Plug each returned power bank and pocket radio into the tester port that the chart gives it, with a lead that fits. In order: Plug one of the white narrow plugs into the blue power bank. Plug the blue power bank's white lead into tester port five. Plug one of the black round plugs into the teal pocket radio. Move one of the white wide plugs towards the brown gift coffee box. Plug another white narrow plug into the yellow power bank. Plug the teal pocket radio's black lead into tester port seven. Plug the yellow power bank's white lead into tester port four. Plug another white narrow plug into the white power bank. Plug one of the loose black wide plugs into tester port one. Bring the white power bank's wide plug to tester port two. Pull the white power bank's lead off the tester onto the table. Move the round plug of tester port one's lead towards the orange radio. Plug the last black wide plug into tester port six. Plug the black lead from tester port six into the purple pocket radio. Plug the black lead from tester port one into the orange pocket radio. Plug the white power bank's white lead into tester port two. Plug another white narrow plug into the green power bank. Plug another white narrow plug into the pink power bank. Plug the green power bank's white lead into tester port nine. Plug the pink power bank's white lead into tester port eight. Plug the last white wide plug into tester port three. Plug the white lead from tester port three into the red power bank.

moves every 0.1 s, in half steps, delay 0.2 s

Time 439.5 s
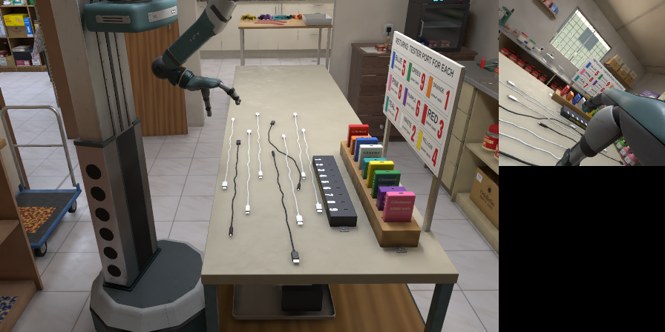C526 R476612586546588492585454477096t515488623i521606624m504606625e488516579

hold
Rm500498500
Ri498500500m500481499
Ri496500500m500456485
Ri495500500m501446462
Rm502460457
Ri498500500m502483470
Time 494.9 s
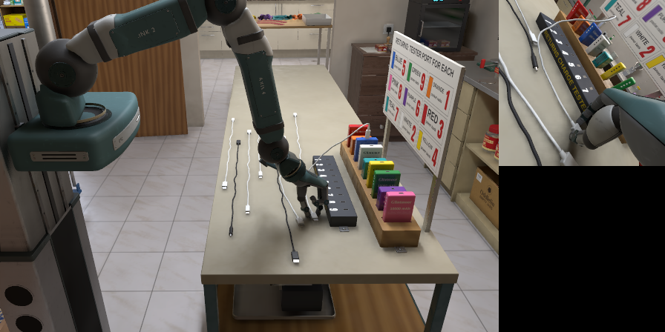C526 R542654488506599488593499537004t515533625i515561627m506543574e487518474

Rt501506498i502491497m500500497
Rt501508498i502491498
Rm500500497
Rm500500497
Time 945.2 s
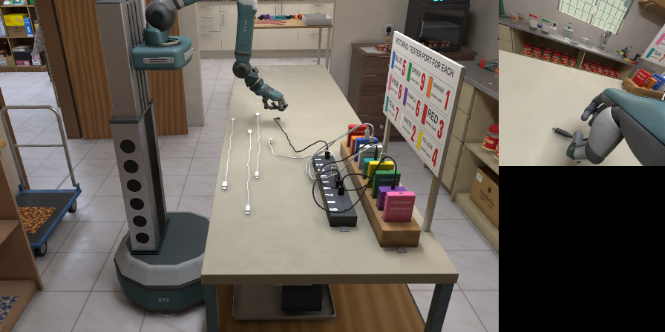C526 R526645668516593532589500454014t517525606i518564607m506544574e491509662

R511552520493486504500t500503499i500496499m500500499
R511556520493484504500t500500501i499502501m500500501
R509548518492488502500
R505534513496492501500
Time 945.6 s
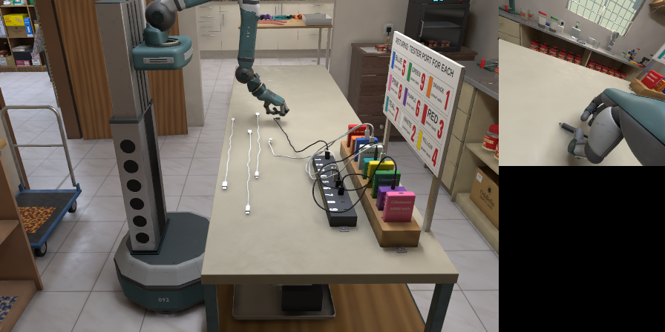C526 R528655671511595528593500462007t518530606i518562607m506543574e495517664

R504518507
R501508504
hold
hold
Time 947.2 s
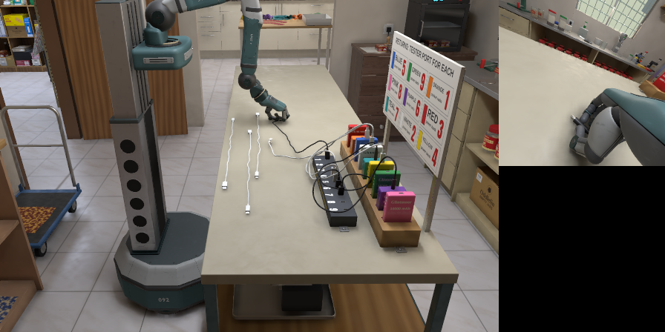C526 R529659673510596527594500466001t518534605i519556607m506543572e496522666

hold
Rm500500497
hold
Rt500502500m500500497
hold
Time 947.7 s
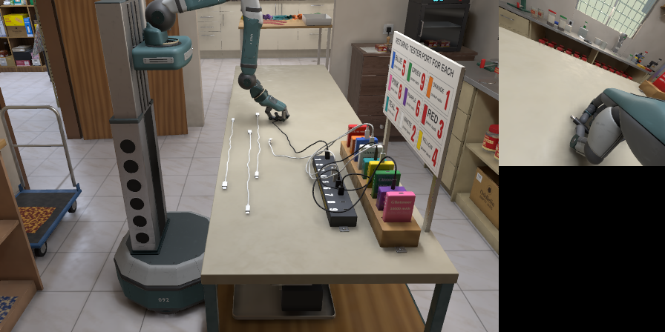C526 R529659673510596527594500466000t518535606i519556607m506544567e496522666

hold
R516496496504506499500
R537490493507512496500
R563492488511516495500i501498499
R578496483513520495500m500500501
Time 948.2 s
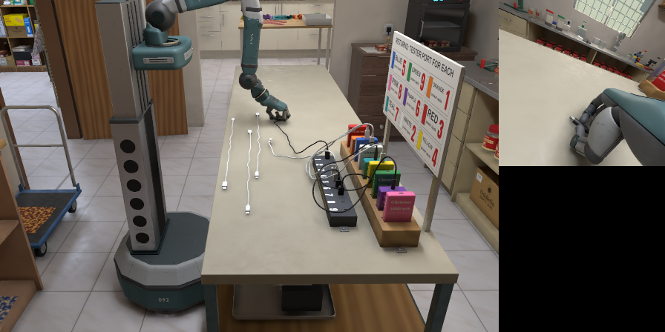C526 R533658673512595529593500462000t518535606i519556607m506544566e496521665

R584498475513522493500
R586498466513520493500i500498500
R582500455511520493500m500500501
R575500446507518494500t500502499
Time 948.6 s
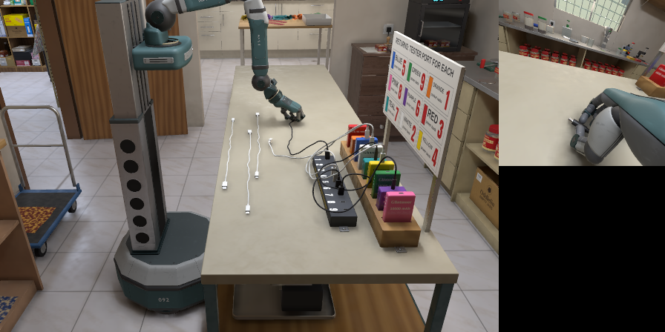C526 R551658668521591536586500449000t518535606i519556608m506543567e497525662

R566500436505518495500t500503499i500497499
R560498427503518495500m500501500
R548498418503518497500m500501499
R534500411501518498500
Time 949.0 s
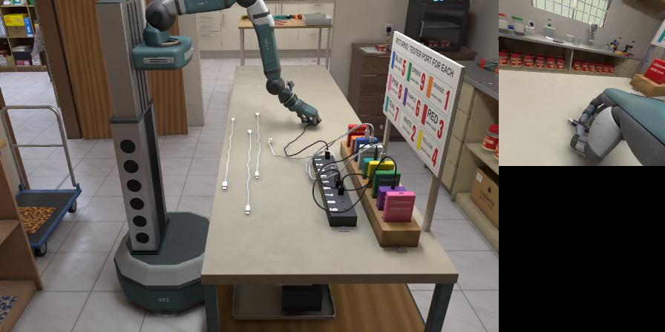C526 R566658656529588537578500438000t518535606i519555608m506544568e498530655

R516500407500516498500
R501500407500516500500
R490500410500516500500
R481500414500516498500m500500501
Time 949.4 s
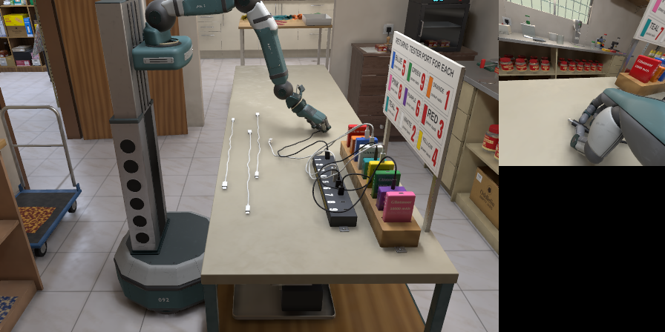C526 R571658637534588534570501429000t518535606i519555608m506544567e496532645

R471500418500516500500
R469500423500514500500
R466500428498514500500
R461500434500514500500
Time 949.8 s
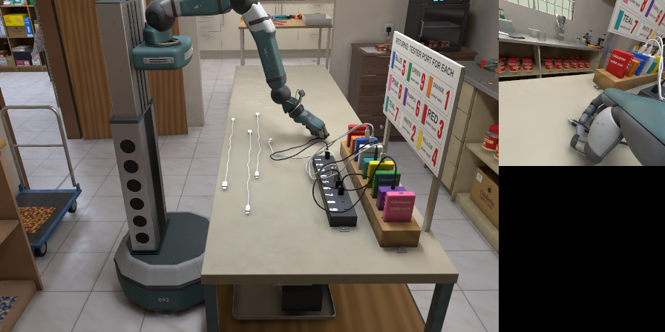C526 R566658620538588530561500421000t518535606i519555608m506544567e494532636

R463500441500512500500
R471500450500510500500
R482502469
hold
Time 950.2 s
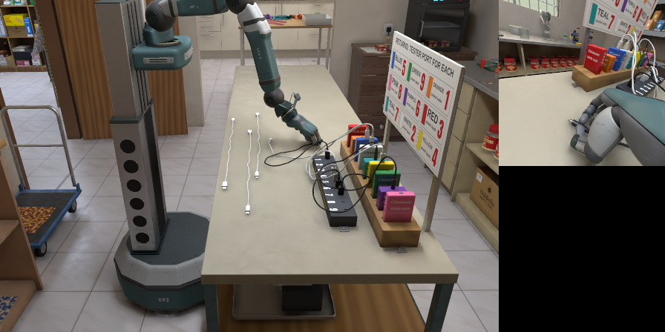C526 R559658607540588526554500416000t518535606i519555608m506544567e491531629

R500500498498500500500
hold
R500500500500500500500
hold
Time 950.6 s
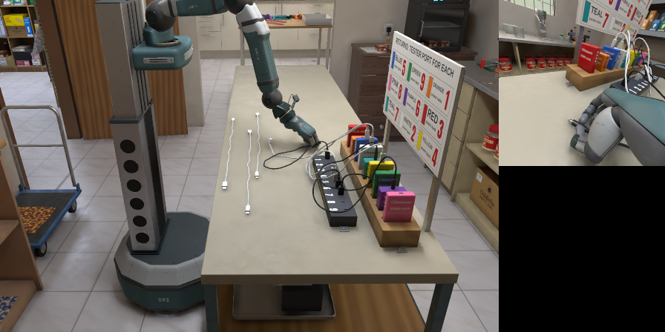C526 R558658605540588525553500415000t518535606i519555608m506544567e490531628

R500504500496492507500
R500506500491486513500
R500504500492488510500
R500502500
hold
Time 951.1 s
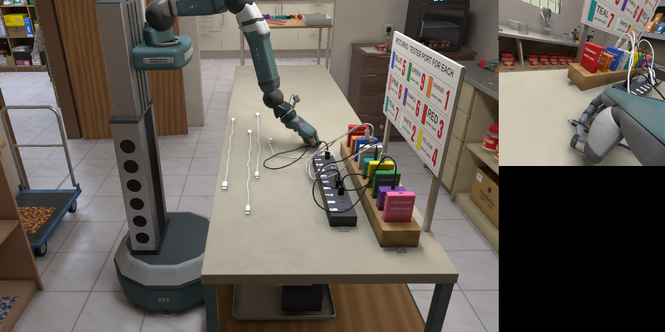C526 R558659605534591524558500419000t518535606i519555608m506544567e490531628

hold
Rt499501499i500499499
Rt501500500i500499500
Rt500498500i500502500
Rt500495501i499505500
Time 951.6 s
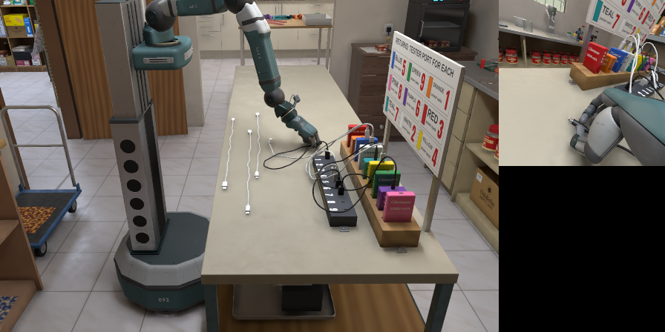C526 R558659605533591524559500419000t519535606i519555608m506544567e490531628

Rt499493500i499511500m500500502
Rt499492501m500499503
Rt499497500i499505500m500499504
Rm500500504
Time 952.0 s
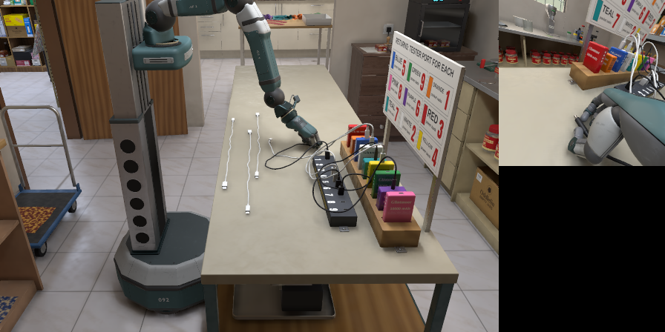C526 R558659605533591524559500419011t518528606i518565608m506544569e490531628

Rm500500503
Rt500501500m500500502
R500494500497496505500
R498482499491486513500m500500501
